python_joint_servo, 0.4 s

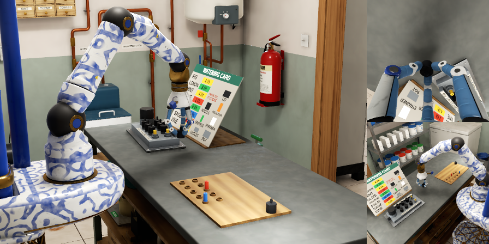R joints -21 31 5 94 -3 56 -84, 506 202 102, -1 0 -100, -36 93 0, 22, tips 0 -21 146, 15 8 146, -17 9 146. Torso joints 540. Base. Camera -233 -1513 620, 39 89 -25, 91 -41 -2
arm.servo_j([-0.360, 0.546, 0.086, 1.637, -0.053, 0.970, -1.474])
arm.gripper.move(0.022)
arm.move_thumb(0.000, -0.021, 0.146)
arm.move_index(0.015, 0.008, 0.146)
arm.move_middle(-0.017, 0.009, 0.146)
torso.move(0.540)
base.move(0.000, 0.000, 0.000)

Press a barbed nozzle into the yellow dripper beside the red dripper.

arm.servo_j([-0.530, 0.710, 0.114, 1.338, -0.079, 1.097, -1.292])
arm.gripper.move(0.008)
arm.move_thumb(0.000, -0.005, 0.139)
arm.move_index(-0.004, -0.004, 0.134)
arm.move_middle(0.003, -0.002, 0.134)
